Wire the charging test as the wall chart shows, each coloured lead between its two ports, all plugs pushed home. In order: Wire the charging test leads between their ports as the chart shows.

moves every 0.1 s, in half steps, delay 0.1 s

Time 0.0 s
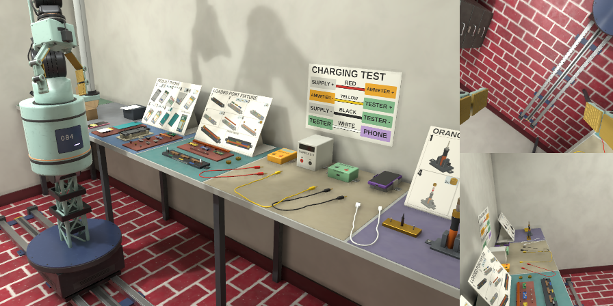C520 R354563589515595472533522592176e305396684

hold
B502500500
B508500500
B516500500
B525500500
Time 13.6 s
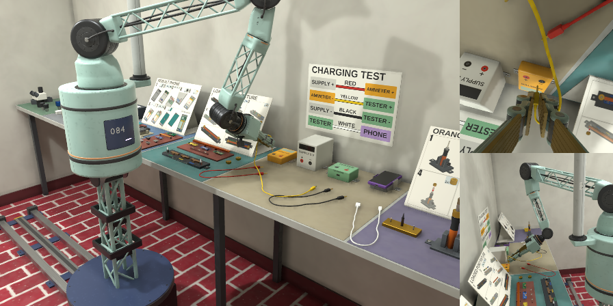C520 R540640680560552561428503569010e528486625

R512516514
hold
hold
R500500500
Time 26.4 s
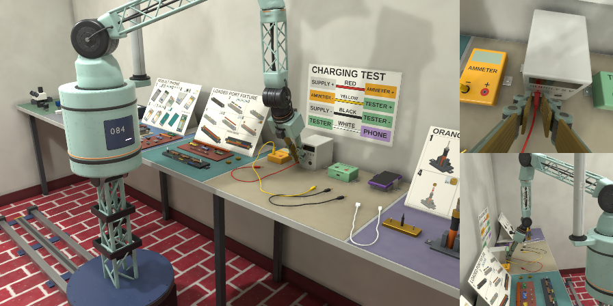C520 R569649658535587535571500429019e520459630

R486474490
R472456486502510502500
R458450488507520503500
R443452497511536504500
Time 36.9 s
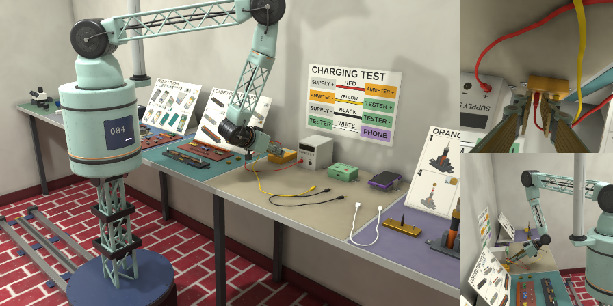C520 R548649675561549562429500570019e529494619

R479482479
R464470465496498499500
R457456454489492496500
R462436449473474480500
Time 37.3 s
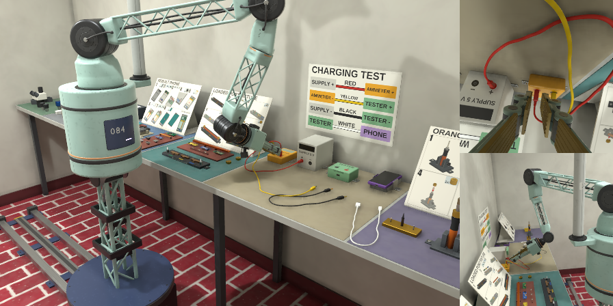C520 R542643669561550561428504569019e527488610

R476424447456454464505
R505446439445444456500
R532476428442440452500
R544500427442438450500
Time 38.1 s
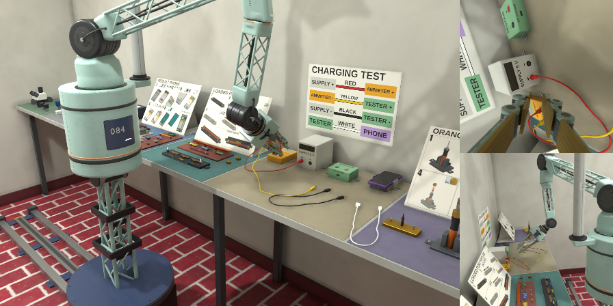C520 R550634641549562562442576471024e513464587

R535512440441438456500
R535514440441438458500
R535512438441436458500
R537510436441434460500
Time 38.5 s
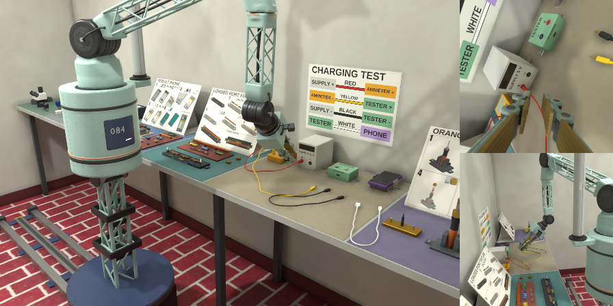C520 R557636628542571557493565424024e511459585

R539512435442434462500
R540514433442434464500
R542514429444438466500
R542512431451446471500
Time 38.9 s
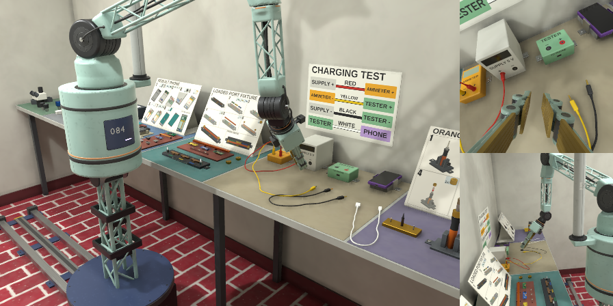C520 R566639614538580547548526416024e509457584

R537510440460458478500
R527508453471472484500
R520508469480484491500
R512504484489494496500
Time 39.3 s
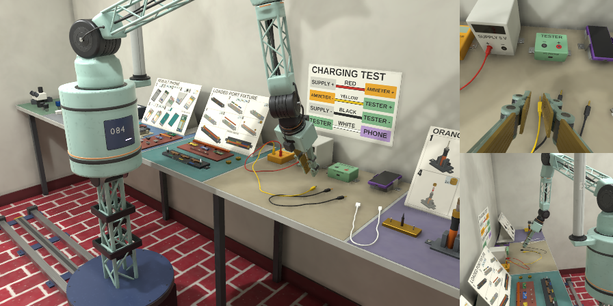C520 R572641603537584539570502429024e509457583

hold
hold
hold
hold
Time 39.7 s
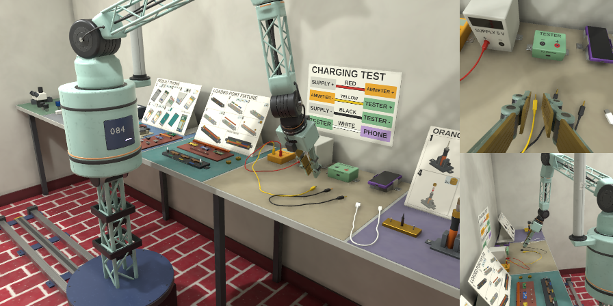C520 R572641603538585538570501429024e509457584

hold
R500516500500498500500
R500532500500496500500
R500550498500492500500
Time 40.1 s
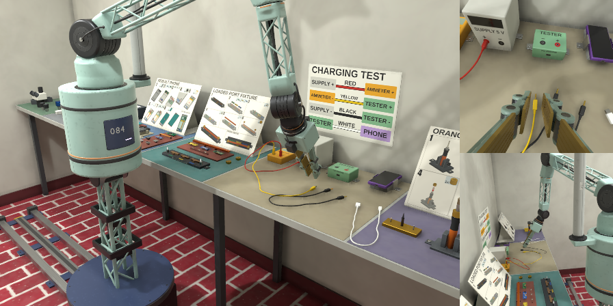C520 R572645603537585538571501430024e510460583

R500554498500492500500
R502548498
R500538500
R500522500498500498500
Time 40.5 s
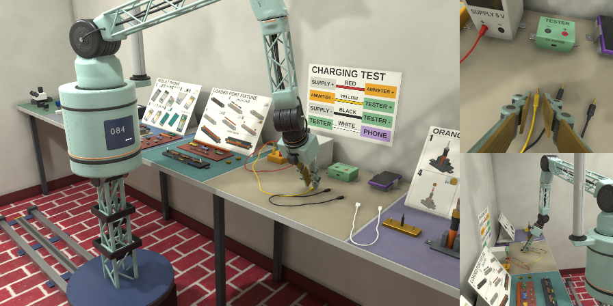C520 R573655603535585540574501433024e513469581

R500512500
R500504500
hold
hold
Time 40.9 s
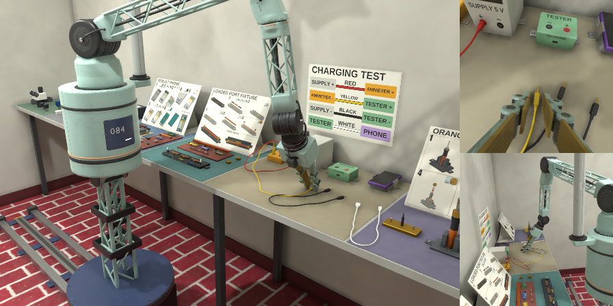C520 R572656602536585539574500433024e513470581

R500502500500500500490
R500502500500500500490
R500502500500500500490
R502502500500500500490
R502500500500500500493
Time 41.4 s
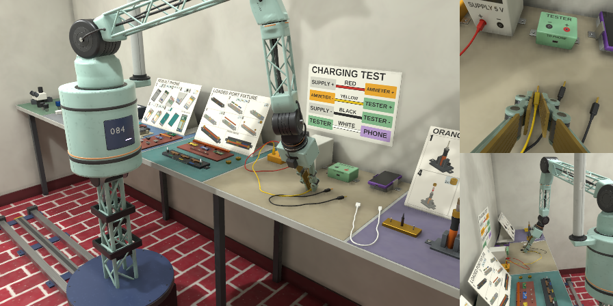C520 R572656602536585539574500433012e513471581

R500500500500500500488
hold
hold
hold
hold
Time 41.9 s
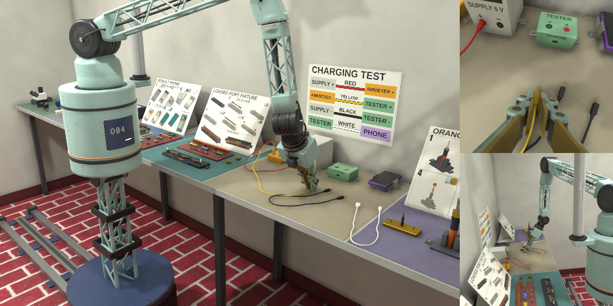C520 R572656602536585539574500433010e513471581

R500488500
R500476498500502500500
R500468490500510500500
R502470484502518500500
R502478473502524500500
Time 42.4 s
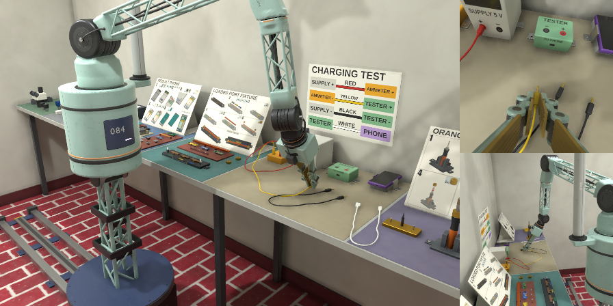C520 R573651601538585537570500429010e511465581

R503486467502528500500
R503494463500532500500
R505500463500532500500
R503500463498532500500
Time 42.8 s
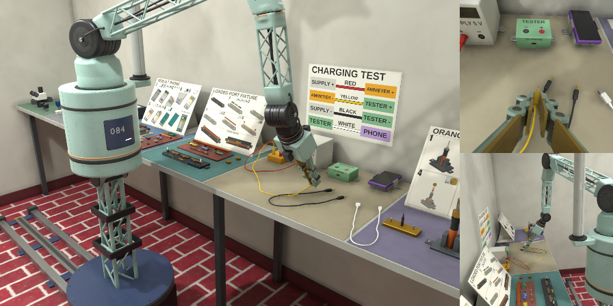C520 R573649594545584530554501416010e510463579

R502504461496532501500
R502512461496530501500
R503520465496526503500
R503528477496518501500
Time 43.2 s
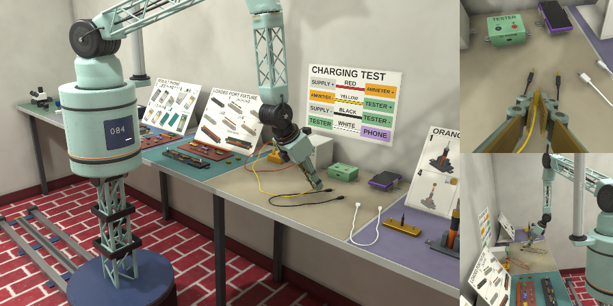C520 R574650587550584521537501407010e510463579

R502530490
R501524496
R502514500
R500506500
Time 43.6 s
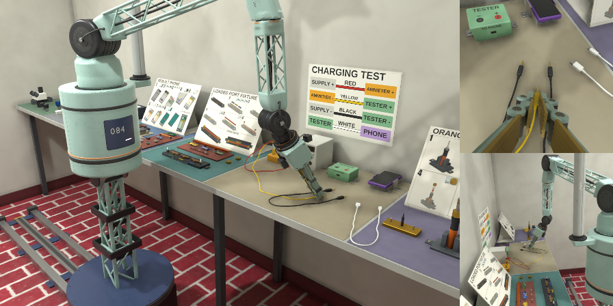C520 R574656584551585515529500404010e512468579

hold
hold
hold
R500500500500500500510
R500500500500500500509
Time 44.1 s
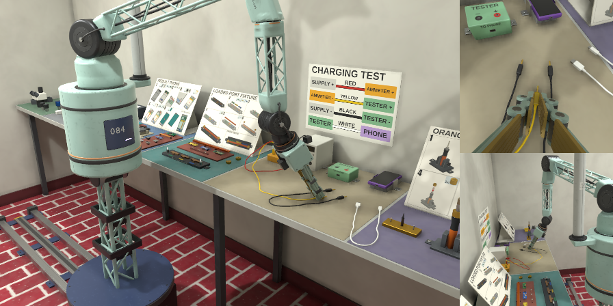C520 R574656584551585515529499404010e512468579

hold
hold
hold
hold
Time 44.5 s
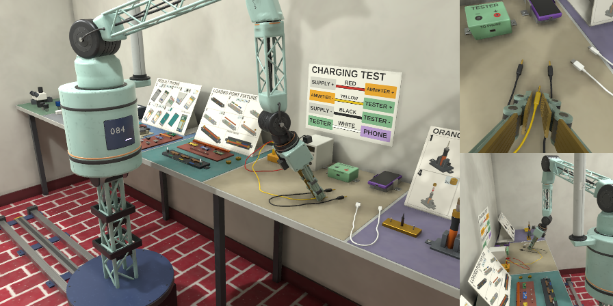C520 R574656584551585515529499404019e512468579

R500494502
R500482502
R505466507502498500500
R513454518502494500500
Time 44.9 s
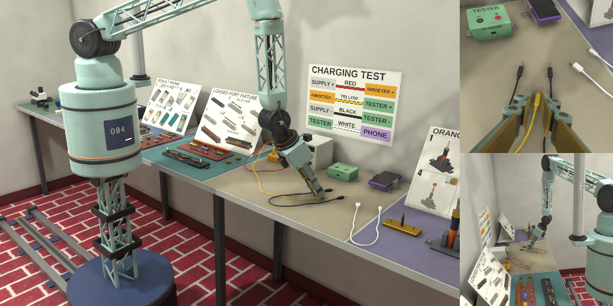C520 R575652584551585516530500404019e511465580

R523452531502486500500
R531458542502478500500
R533468544502476500505
R531478544502478500500
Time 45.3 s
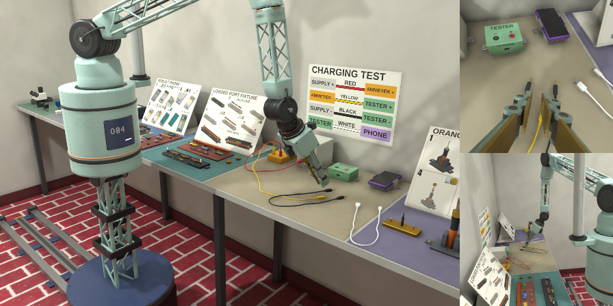C520 R580644592549584522542500409019e510458584

R526486539500484500500
R522492527500488500500
R513494516
hold
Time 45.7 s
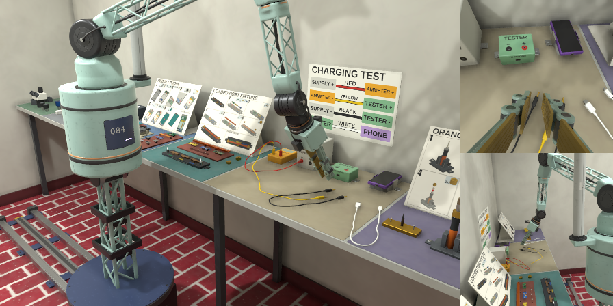C520 R585641598546585526550500413024e511457588

R502498502502498498500
hold
hold
R502510502500508500500
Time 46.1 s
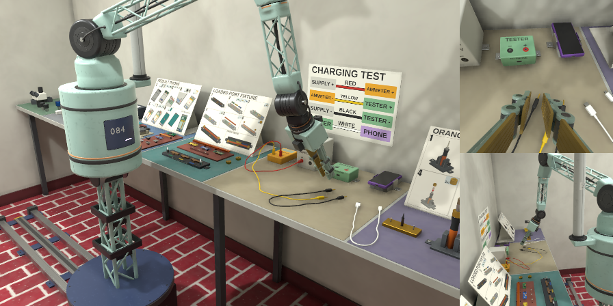C520 R585641598547584527550500414024e511458588

R503520504500516500500
R503530506500524500500
R503534504500528498500
R502538502498530498500
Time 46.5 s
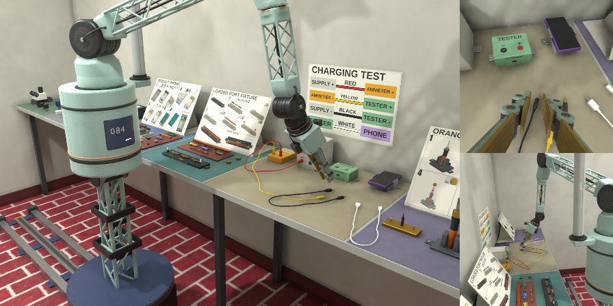C520 R586647599550584521537501407024e514462592

R504538499498528500500
R502536500498518500500
R500532500
R500522500
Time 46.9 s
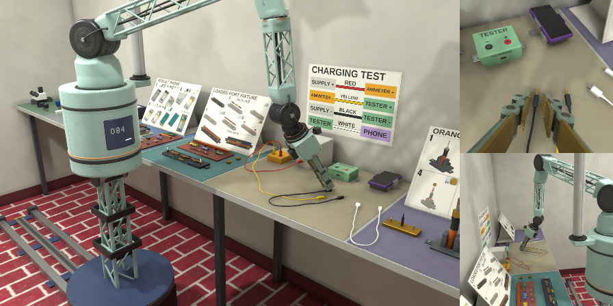C520 R586654599552584514524501403024e517468595

R500514500
hold
R500502500
hold
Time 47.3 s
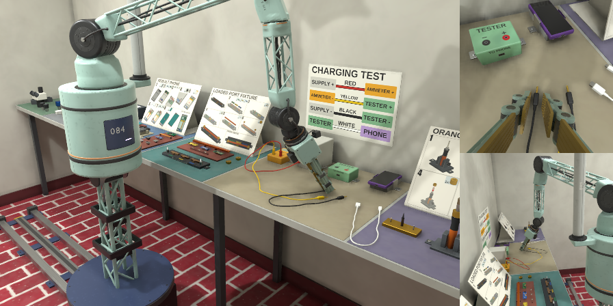C520 R586656599553584513524500403024e518469595

R500500500500500500476
hold
hold
hold
hold
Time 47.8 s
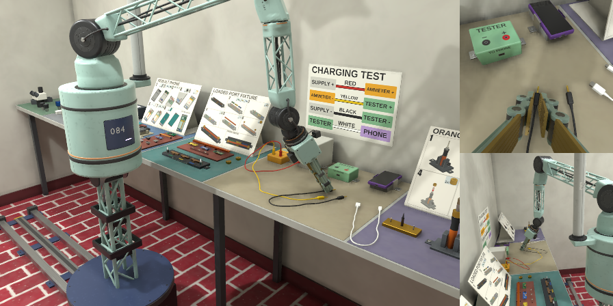C520 R586656599553584513524500403010e518469595

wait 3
R500486502
R497470505
R489456520500496500500
R479452538500488500500
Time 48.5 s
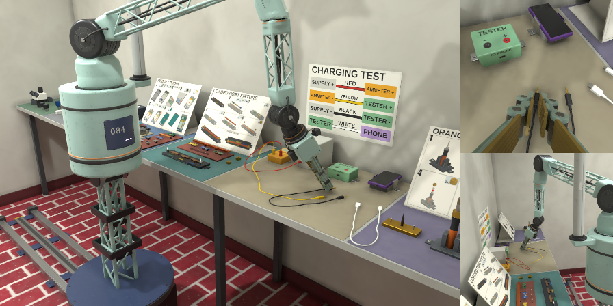C520 R585652600553584513524500403010e517464596

R467462566500476502500
R455476590501466504500
R449490605503462504500
R447498607505458503500
